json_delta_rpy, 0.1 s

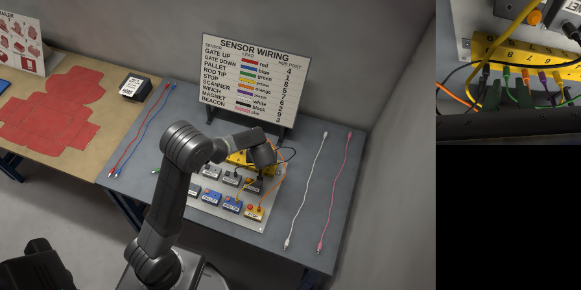R 572 -210 938, 48 15 -86, -29 96 0, 23. Base. Camera -119 -367 2116, 49 24 -84, 34 -94 -6

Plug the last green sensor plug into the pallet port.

{"arm": {"position": {"x": -5.2, "y": 5.6, "z": 26.3}, "rotation": {"roll": 0.2, "pitch": 1.2, "yaw": 0.5}}}
